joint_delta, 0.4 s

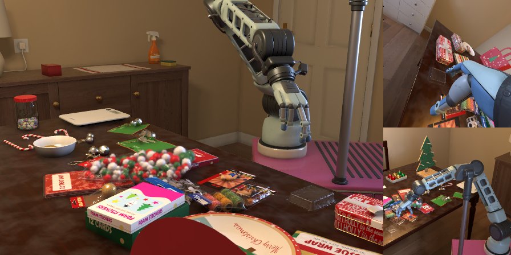R joints -34 39 70 97 -38 35 0, 309 608 127, 0 -1 -100, -38 93 0, 81, tips 13 -8 104, 20 86 105, 5 87 105, -9 33 56, -18 32 50. Camera 441 1573 387, 10 -96 -26, -99 -11 1

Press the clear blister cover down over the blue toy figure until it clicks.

R398677532330484615268500t500500500i500501500r500500500l500500500
